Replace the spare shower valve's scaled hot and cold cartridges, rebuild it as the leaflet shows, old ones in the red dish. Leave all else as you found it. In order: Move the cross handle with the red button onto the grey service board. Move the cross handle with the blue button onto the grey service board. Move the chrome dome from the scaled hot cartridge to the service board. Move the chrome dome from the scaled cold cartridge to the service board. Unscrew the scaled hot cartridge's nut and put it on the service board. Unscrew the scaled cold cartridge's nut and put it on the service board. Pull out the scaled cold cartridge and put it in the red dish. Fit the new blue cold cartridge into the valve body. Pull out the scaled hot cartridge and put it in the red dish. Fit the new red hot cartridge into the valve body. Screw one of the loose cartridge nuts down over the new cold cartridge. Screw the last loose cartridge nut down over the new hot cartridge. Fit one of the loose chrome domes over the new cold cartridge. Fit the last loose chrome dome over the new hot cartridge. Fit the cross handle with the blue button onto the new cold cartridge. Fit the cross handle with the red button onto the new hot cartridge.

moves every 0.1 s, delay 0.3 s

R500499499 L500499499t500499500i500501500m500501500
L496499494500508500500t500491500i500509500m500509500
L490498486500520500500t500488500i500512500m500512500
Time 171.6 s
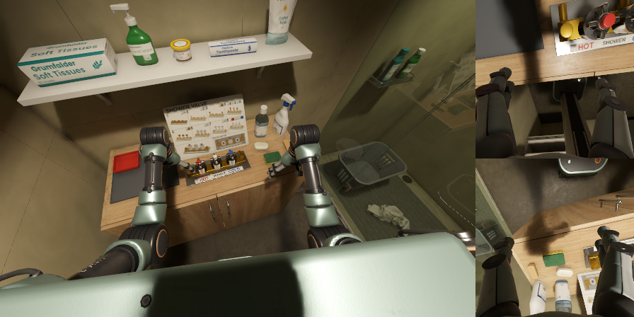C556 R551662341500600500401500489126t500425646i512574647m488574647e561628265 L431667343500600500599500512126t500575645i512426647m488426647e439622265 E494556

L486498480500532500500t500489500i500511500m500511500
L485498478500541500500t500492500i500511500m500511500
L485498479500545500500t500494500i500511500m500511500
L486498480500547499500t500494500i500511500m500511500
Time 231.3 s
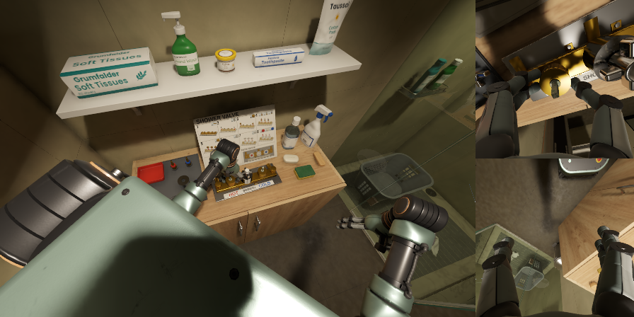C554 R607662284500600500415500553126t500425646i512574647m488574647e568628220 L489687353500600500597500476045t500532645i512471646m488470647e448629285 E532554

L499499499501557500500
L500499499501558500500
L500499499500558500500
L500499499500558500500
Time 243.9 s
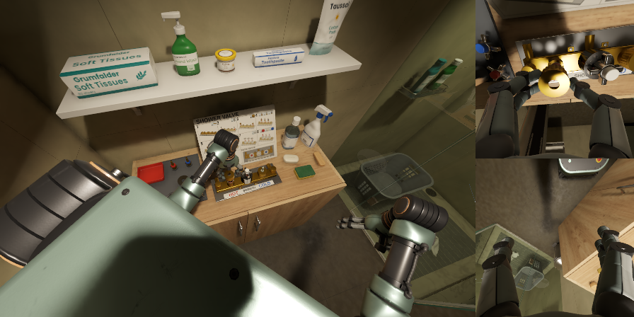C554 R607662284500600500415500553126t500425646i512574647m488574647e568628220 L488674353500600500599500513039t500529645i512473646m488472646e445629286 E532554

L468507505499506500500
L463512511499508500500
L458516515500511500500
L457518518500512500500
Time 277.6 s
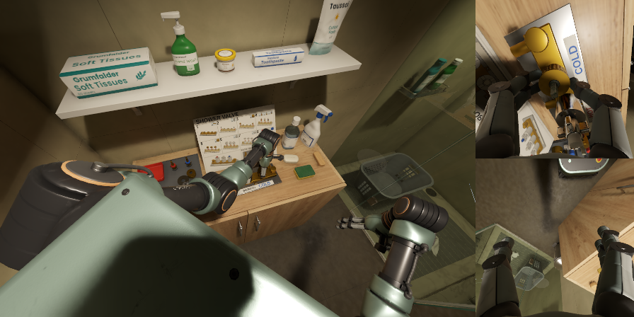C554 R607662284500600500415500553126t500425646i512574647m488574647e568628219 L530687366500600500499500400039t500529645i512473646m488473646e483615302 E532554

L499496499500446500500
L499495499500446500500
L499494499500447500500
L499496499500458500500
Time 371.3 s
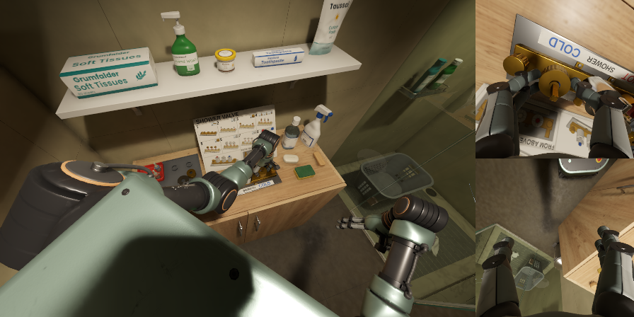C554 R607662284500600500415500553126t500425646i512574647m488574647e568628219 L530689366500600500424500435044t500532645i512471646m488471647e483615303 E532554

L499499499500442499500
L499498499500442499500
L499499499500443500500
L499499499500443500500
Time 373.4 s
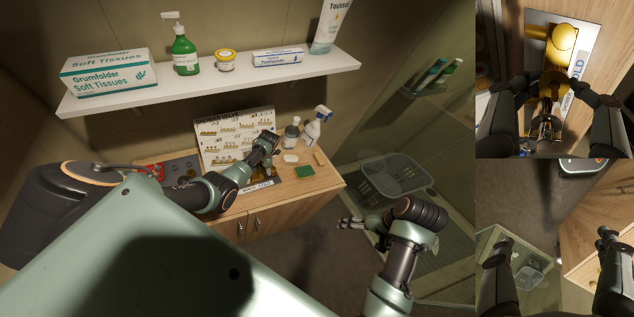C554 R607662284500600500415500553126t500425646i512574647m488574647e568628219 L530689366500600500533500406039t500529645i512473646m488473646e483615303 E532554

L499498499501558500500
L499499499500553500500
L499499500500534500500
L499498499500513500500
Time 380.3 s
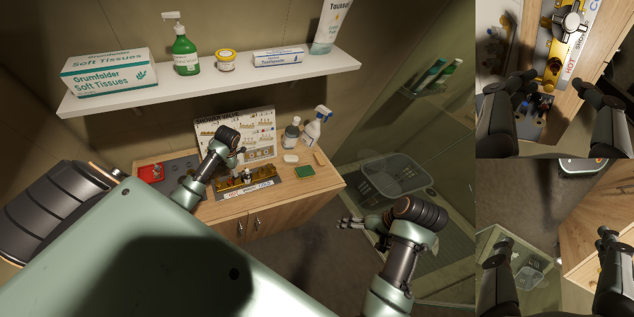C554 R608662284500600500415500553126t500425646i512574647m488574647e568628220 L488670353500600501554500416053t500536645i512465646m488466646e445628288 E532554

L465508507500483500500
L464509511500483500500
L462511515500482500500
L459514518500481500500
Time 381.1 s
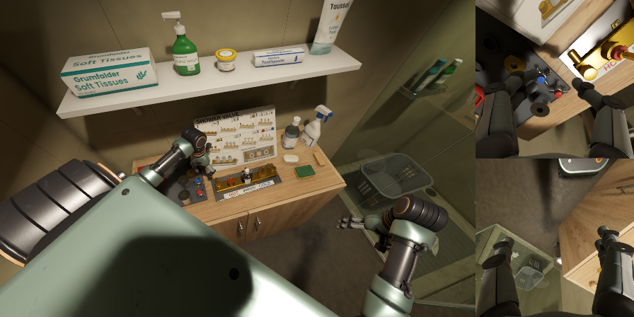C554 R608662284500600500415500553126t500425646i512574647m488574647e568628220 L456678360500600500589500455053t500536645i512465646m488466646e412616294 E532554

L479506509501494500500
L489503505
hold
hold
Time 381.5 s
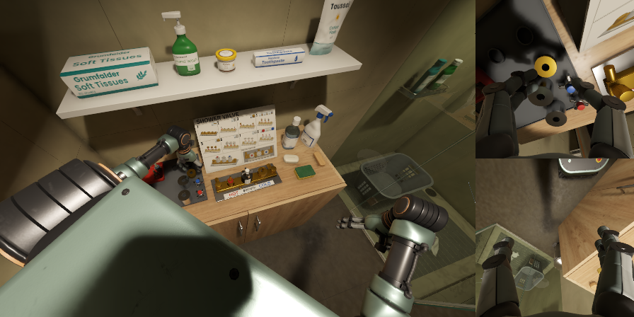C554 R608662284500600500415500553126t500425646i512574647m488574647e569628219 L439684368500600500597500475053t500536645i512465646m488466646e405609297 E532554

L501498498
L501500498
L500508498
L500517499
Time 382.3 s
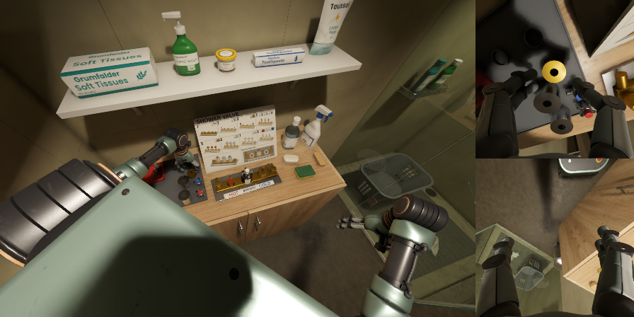C554 R608662284500600500415500553126t500425646i512574647m488574647e568628220 L437689369500600500597500477053t500536645i512465646m488466646e407611298 E532554

L500506498
hold
hold
Lt500496500i500504500m500504500
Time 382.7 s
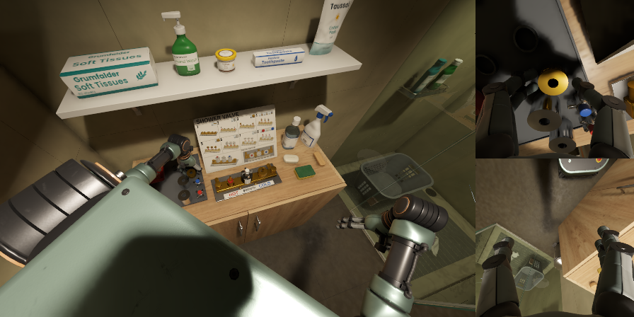C554 R608662284500600500415500553126t500425646i512574647m488574647e568628219 L437698370500600500597500477053t500536645i512465646m488466646e413615297 E532554

Lt500493500i500506500m500506500
Lt500494500i500504500m500504500
Lt500498500i500502500m500503500
Lt500496500i500505500m500501500
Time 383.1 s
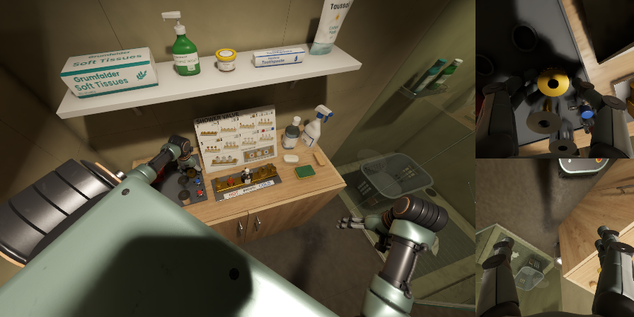C554 R608662284500600500415500553126t500425646i512574647m488574647e568628220 L437699369500600500597500477050t500534645i512467646m488467647e413615297 E532554

Lt500501500m500500501
Lt500496499i500503499m500504499
Lt500487497i500509498m500511498
Lt500479494i500515496m500516496
Lt500479493i500516496m500516496
Lt500478492i500517495m500518495
hold
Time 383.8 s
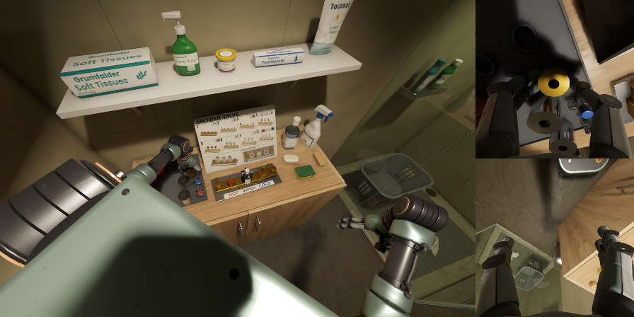C554 R608662284500600500415500553126t500425646i512574647m488574647e568628220 L437699369500600500597500477040t500529645i512471646m488471647e413615297 E532554

Lt500479493
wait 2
L500490499
L501482499
L504478497
L509478494
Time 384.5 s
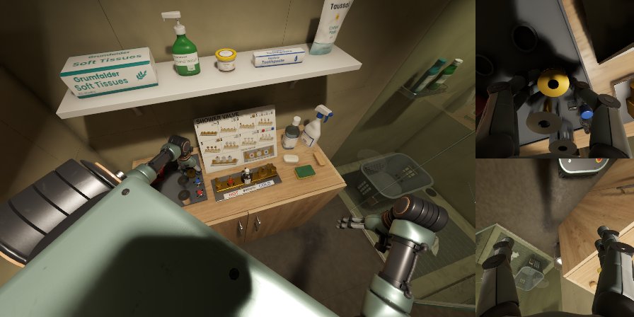C554 R608662284500600500415500553126t500425646i512574647m488574647e568628219 L437698369500600500597500477039t500528645i512471646m488471646e413615297 E532554

L519478489500499500500
L529479484500498500500
L537479480499496500500
L543479477499495500500
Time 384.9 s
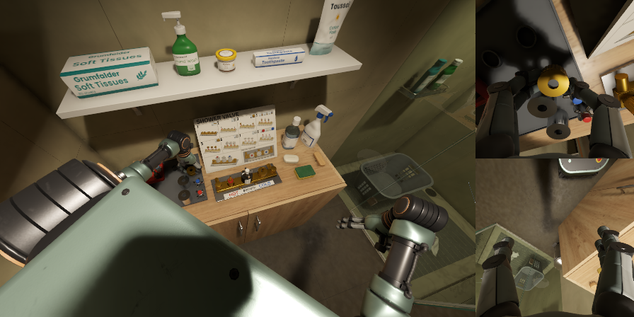C554 R608662284500600500415500553126t500425646i512574647m488574647e569628219 L440690368500600500597500478039t500528645i512471646m488471646e409612297 E532554

L544478477500494500500
L542480479500494500500
L540482481500494500500
L536485485500495500500
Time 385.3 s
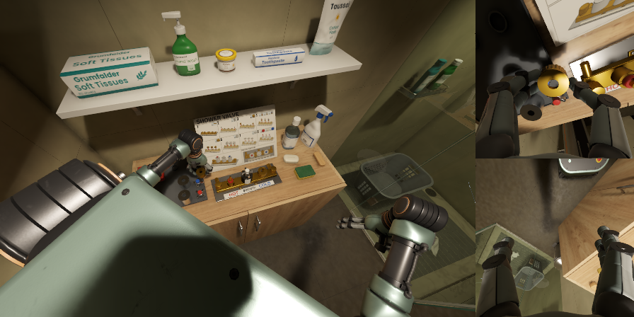C554 R608662284500600500415500553126t500425646i512574647m488574647e568628220 L456681360500600500599500483039t500528645i512471646m488471646e412616293 E532554

L533487489500495500500
L532489493499496500500
L532492496499497500500
L531494499500497500500
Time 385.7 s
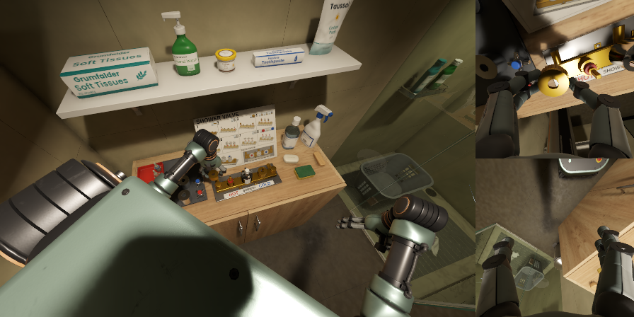C554 R608662284500600500415500553126t500425646i512574647m488574647e568628220 L472675353500600500600500492039t500528645i512471646m488471646e424624288 E532554

L527496501
L521498502500499500500
L512498501500499500500
L503498500
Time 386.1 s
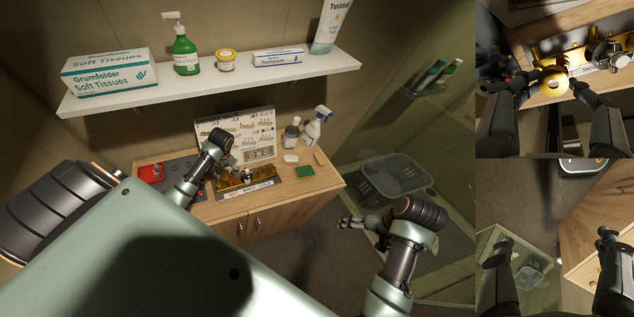C554 R608662284500600500415500553126t500425646i512574647m488574647e568628220 L485672352500600500600500497039t500528645i512471646m488471646e441628287 E532554

hold
hold
hold
hold
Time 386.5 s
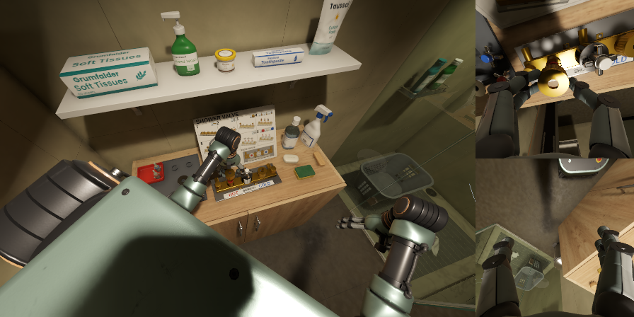C554 R607662284500600500415500553126t500425646i512574647m488574647e568628219 L490672353500600500600500498039t500528645i512471646m488471646e448629287 E532554

L500500499
L500500500
hold
hold
hold
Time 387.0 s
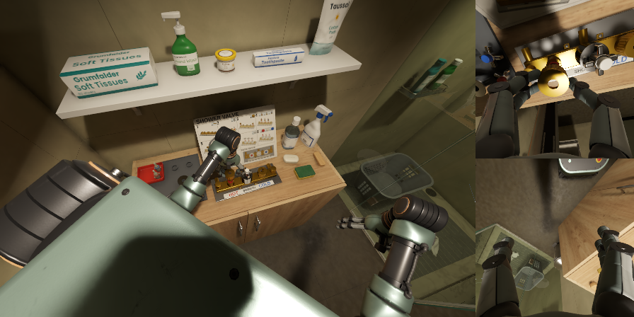C554 R607662284500600500415500553126t500425646i512574647m488574647e568628219 L490672353500600500600500498039t500528645i512471646m488471646e448629287 E532554

L500507499
L500515499
L499522498
L499524498
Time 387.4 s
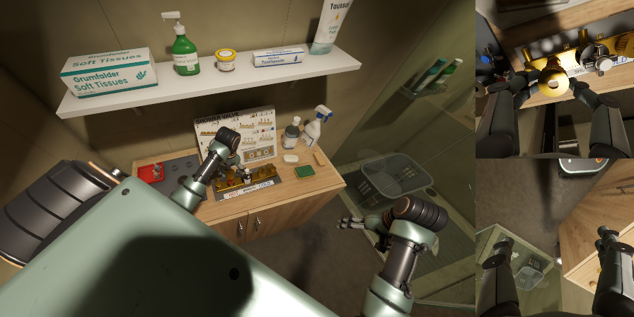C554 R608662284500600500415500553126t500425646i512574647m488574647e568628219 L490672353500600500600500498039t500528645i512471646m488471646e448629287 E532554

L499521498
L500513499
L500505500
hold
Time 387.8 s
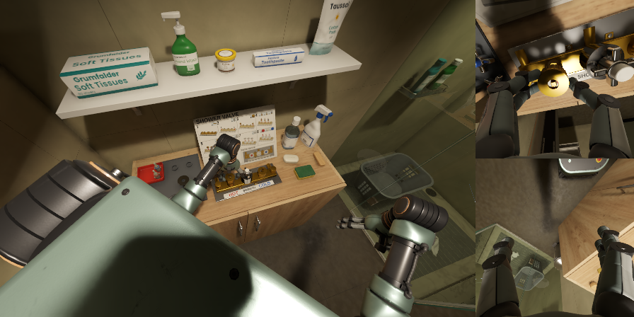C554 R608662284500600500415500553126t500425646i512574647m488574647e568628219 L490682353500600499600500498039t500528645i512471646m488471646e448629286 E532554

L499499499
hold
hold
L500500500
L500503500
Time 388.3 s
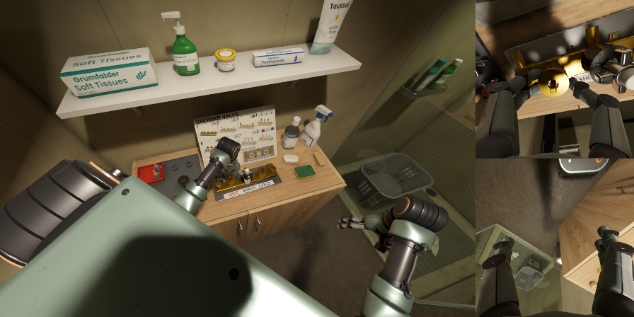C554 R607662284500600500415500553126t500425646i512574647m488574647e568628219 L490685353500600500600500498039t500528645i512471646m488471646e448629285 E532554

L500504500
L500504499
hold
hold
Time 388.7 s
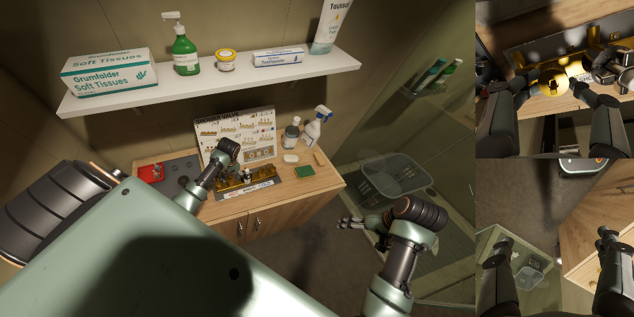C554 R608662284500600500415500553126t500425646i512574647m488574647e568628220 L490686353500600500600500498039t500528645i512471646m488471646e449629285 E532554

L499500499500523500500
L499500498500547500500
L499500498500557500500
L499500499500558500500
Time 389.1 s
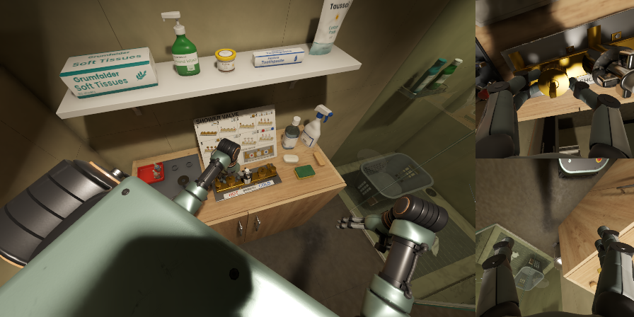C554 R607662284500600500415500553126t500425646i512574647m488574647e568628220 L490687353500600500600500498039t500528645i512472646m488471646e449629285 E532554

L499500499500558499500
L499500499500557499500
L499500499500558500500
L499500499500558500500m500516496
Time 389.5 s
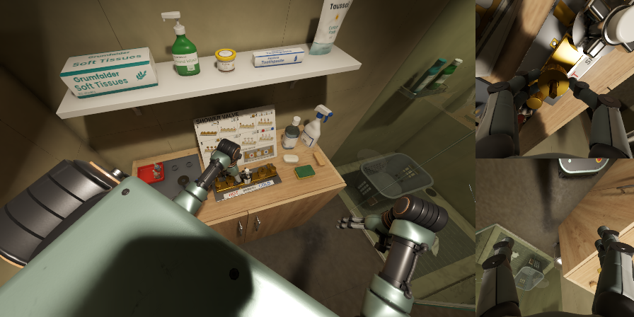C554 R607662284500600500415500553126t500425646i512574647m488574647e568628220 L490687353499600500571500429039t500528645i512472646m488471646e449629285 E532554

L499500499500558500500t500490497i500508498m500508498
L499500499500557500500t500501500i500500501m500500501
L499500499500545500500t500502500i500498500m500498500
L500500499500523500500
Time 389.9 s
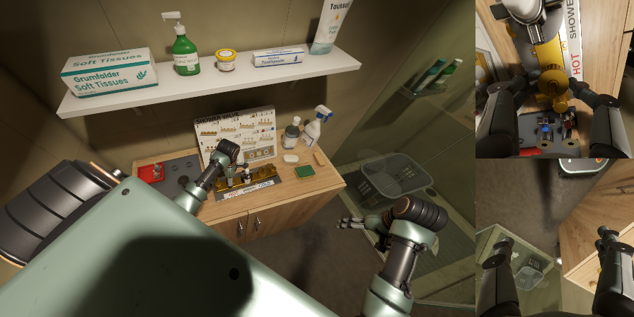C554 R608662285500600500415500553126t500425646i512574647m488574647e568628220 L489687353500600500494500400039t500528645i512472646m488471646e448629285 E532554

L500500499500494500500
L500499499500465500500
L500499499500448500500
L499499500500444500500
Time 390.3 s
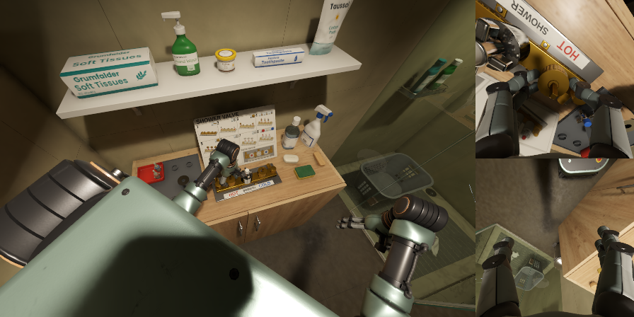C554 R608662284500600500415500553126t500425646i512574647m488574647e568628220 L489688353500600500438500422044t500530645i512469646m488469647e448629285 E532554

L499499500500442500500
L500498500500443500500
L500498499500443500500
L500499499501442500500
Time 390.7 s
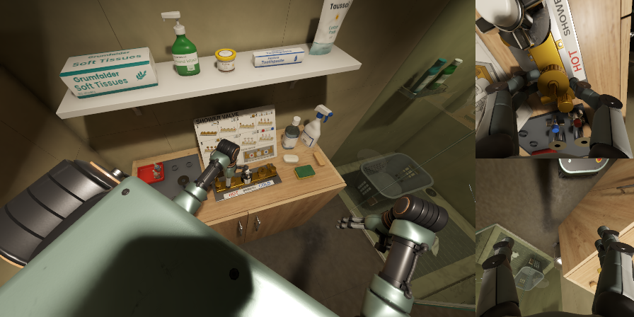C554 R607662284500600500415500553126t500425646i512574647m488574647e568628220 L489688353500600500498500400044t500530645i512469646m488469647e448629285 E532554

L500500500500443500500
L500499500500442500500
L499499500500447500500t500501500i500504500m500504500
L499499499500466500500m500505500
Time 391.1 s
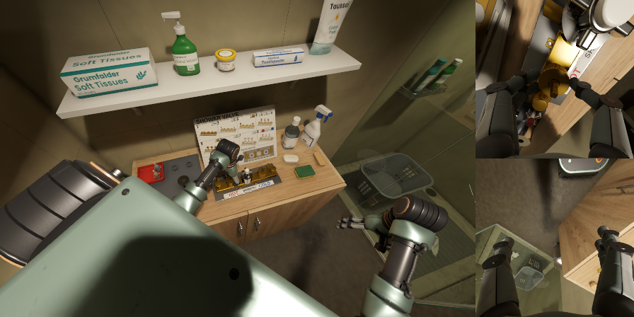C554 R608662284500600500415500553126t500425646i512574647m488574647e568628220 L489687353500600500573500432045t500531645i512469646m488469647e448629285 E532554

Li500504500m500505500
Lt500499500i500499500m500501500
Lt500491498i500505499m500505499
Lt500482495i500511497m500511497
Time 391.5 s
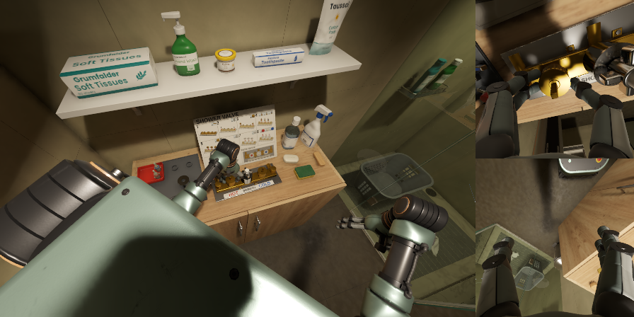C554 R607662284500600500415500553126t500425646i512574647m488574647e568628220 L489687353500600500600500496043t500532645i512471646m488471647e448629285 E532554

L500499499500504500500t500477493i500516495m500516495
L500499499500523500500t500479494i500515496
L499499499501545500500t500479494i500517496m500517496
L499499499501556500500
L499499499500556500500m500517495
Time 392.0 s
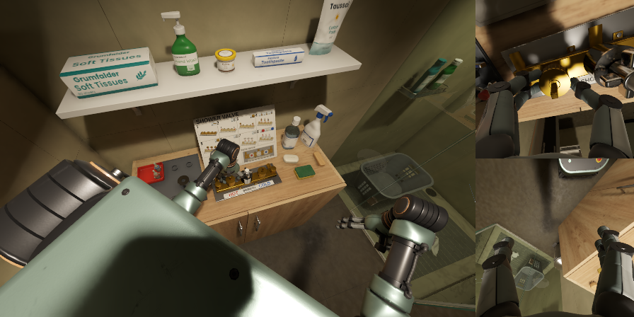C554 R607662284500600500415500553126t500425646i512574647m488574647e568628220 L489687353500600500600500496040t500530645i512473646m488473646e448629285 E532554

L500499500500557500500
L500499500500558500500
L500499499500559500500
L500499499500558500500i500516496m500516496
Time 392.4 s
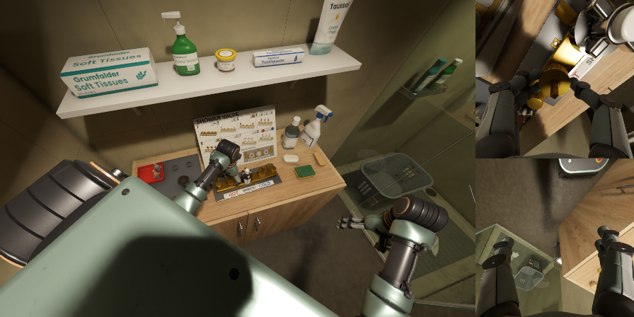C554 R608662284500600500415500553126t500425646i512574647m488574647e568628220 L489688353500600500571500430039t500529645i512473646m488473647e448629285 E532554

L500499499500557500500t500490497i500508498m500508498
L500499499500557500500t500501500i500500501m500500501
L500499499500545500500t500502500i500498500m500499500
L500499498500522500500m500498500
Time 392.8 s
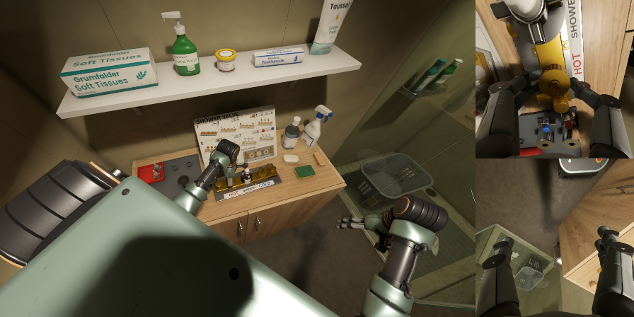C554 R608662284500600500415500553126t500425646i512574647m488574647e568628220 L489688353500600500483500401039t500530645i512473646m488473647e448629285 E532554

L500499498500493500500
L500499499500465500500
L499499499500449500500
L499499499500443500500m500501499
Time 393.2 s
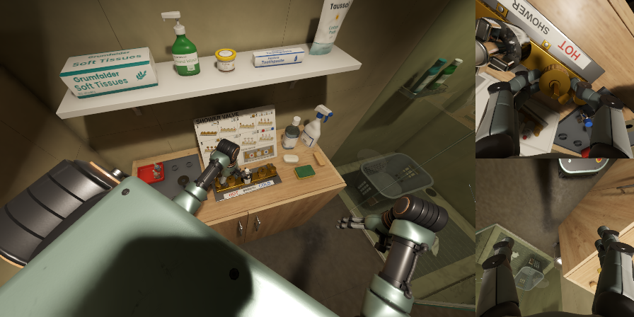C554 R608662284500600500415500553126t500425646i512574647m488574647e568628220 L489687353500600500437500422044t500532645i512471647m488471647e448629285 E532554

L499499499500443500500t500499500
L499499499500442500500
L499499499500443500500
L500499499500444500500
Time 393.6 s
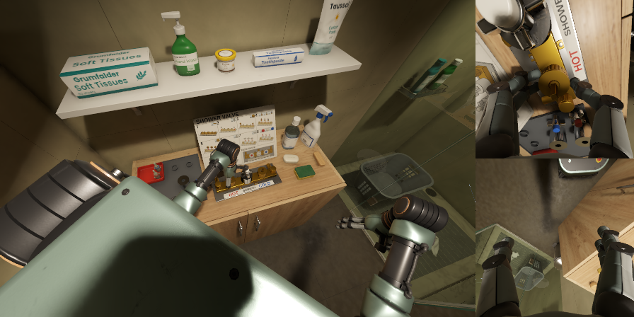C554 R607662284500600500415500553126t500425646i512574647m488574647e568628220 L489687353500600500497500400044t500532645i512470646m488470647e448629285 E532554

L500499499500443500500
L500499499500443500500
L499499500500446500500t500501500i500504500m500499500
L499499500500467500500i500500501
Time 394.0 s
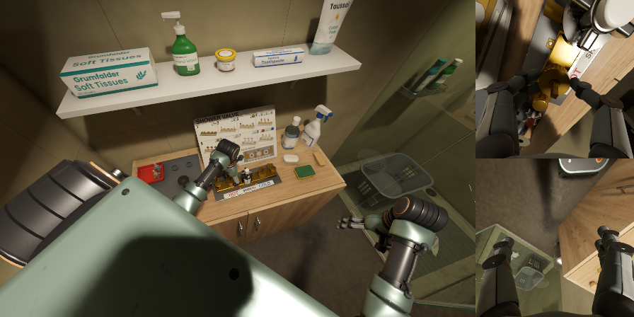C554 R608662284500600500415500553126t500425646i512574647m488574647e568628220 L489687353500600500573500432044t500531645i512470646m488471646e448629285 E532554

L500499499501488500500t500492499i500506499m500505499
Lt500483496i500511497m500512498
L500499499500504500500t500478493i500516495m500516496
L499499499500523500500i500516495
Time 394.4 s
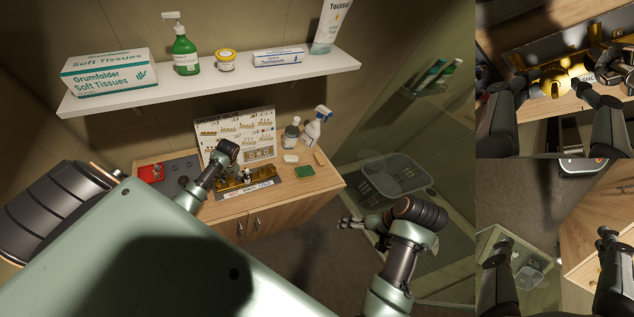C554 R607662284500600500415500553126t500425646i512574647m488574647e568628220 L489687353500600500600500496045t500533645i512472647m488470646e448629285 E532554

L499499499500545500500t500478493i500517495m500516496
L499499499500556500500
L499499499500556500500
L499499499500556500500
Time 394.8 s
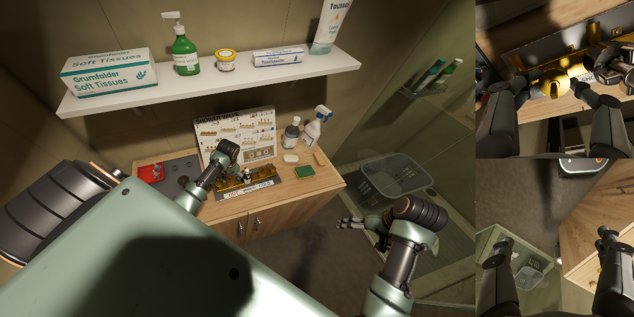C554 R607662284500600500415500553126t500425646i512574647m488574647e568628219 L489688353500600500599500484039t500529645i512473646m488473646e448629285 E532554

L499499499500557500500
L500499499500557499500
L500499499500558499500t500480494i500516496
L500499499500558500500t500490498i500508499m500508499
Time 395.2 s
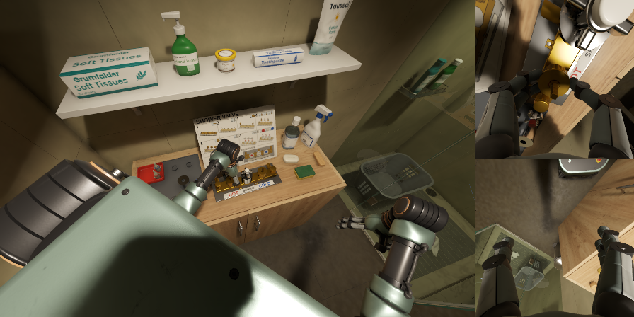C554 R607662284500600500415500553126t500425646i512574647m488574647e568628220 L489688353500600500554500416039t500529645i512473646m488473646e448629285 E532554

L500499499500557500500t500501500i500499500m500500501
L500499499500546500500t500502500i500499500m500499500
L500499499500522500500i500499500m500499500
hold
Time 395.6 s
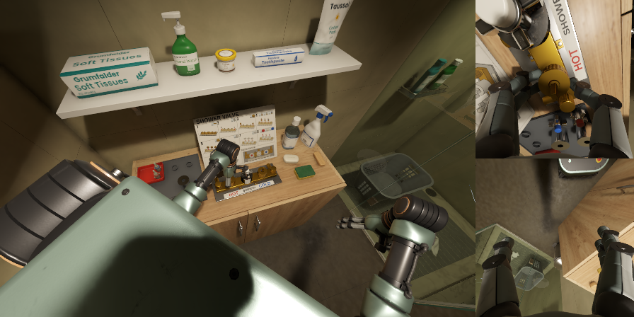C554 R608662284500600500415500553126t500425646i512574647m488574647e568628220 L489688353500600500474500404040t500529645i512472647m488472646e448629285 E532554

hold
L499499499500476500500
L499499500500452500500
L500499500500444500500
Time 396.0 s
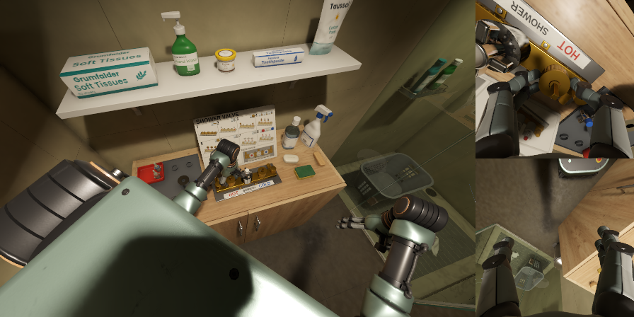C554 R607662284500600500415500553126t500425646i512574647m488574647e568628220 L489688353500600500437500423044t500532645i512471647m488471646e448629285 E532554

L500499499500443500500t500499500
L500499499500443500500
L499499499500442500500
L499499500500443500500
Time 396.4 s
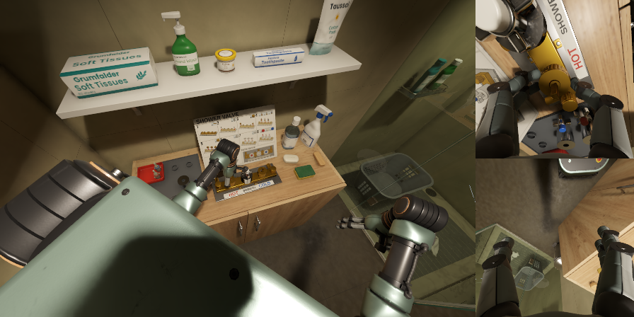C554 R608662284500600500415500553126t500425646i512574647m488574647e568628220 L489688353500600500487500401044t500532645i512471647m488470646e448629285 E532554

L499499500501443500500
L500499500500443500500t500499500
L500499499500443500500t500498499
L499499500500455500500t500501500i500505500m500505500
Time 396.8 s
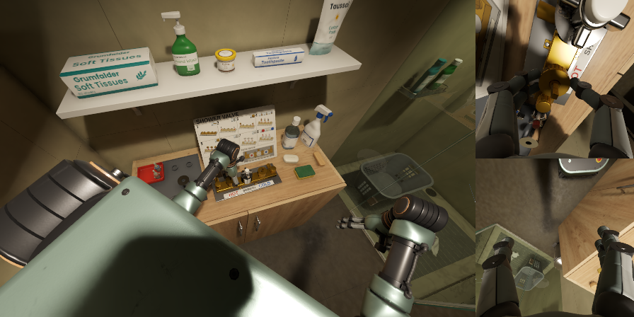C554 R607662284500600500415500553126t500425646i512574647m488574647e568628220 L489688353500600499566500425044t500531645i512470647m488470646e448629285 E532554

L499500499500477500500
Lt500497500i500502500m500502500
Lt500487497i500506498m500506498
Lt500479494i500512496m500512496
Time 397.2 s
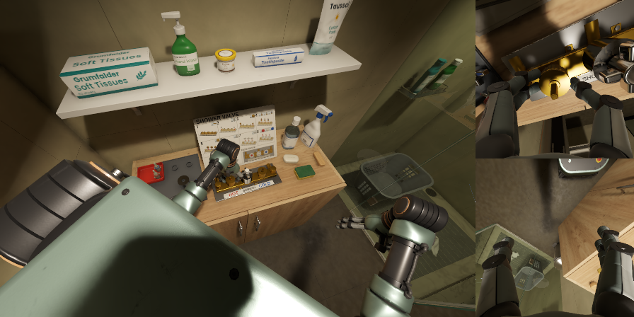C554 R607662284500600500415500553126t500425646i512574647m488574647e568628220 L489688353500600500600500497043t500532645i512472647m488472647e448629285 E532554

L500499499t500478493i500514495m500515495
L500499499500513500500t500478493i500516495m500517495
L499498499500536500500
L499498499501552500500
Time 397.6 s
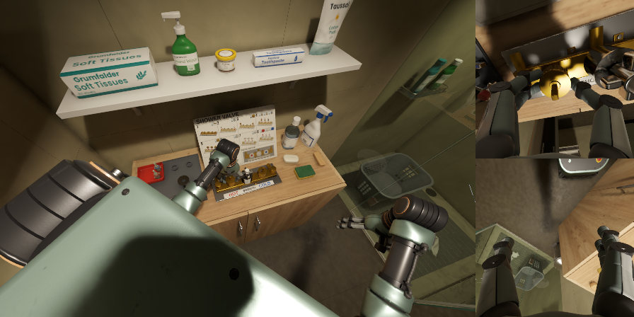C554 R608662284500600500415500553126t500425646i512574647m488574647e568628219 L489688353500600500600500498040t500530645i512474646m488473646e448629285 E532554

L499499499501556500500
L499499499500556500500
L499499499500557500500
L499498499500558500500
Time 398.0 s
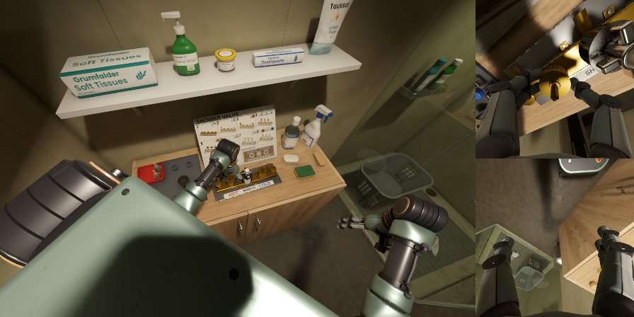C554 R607662284500600500415500553126t500425646i512574647m488574647e568628219 L489688353500600500589500455039t500530645i512474646m488473646e448629285 E532554

L499498499500558500500
L499499499500557500500t500485496i500511497m500512497
L499499499500558500500t500495499i500503499m500503499
L499498500500553500500t500501500i500499500m500499500
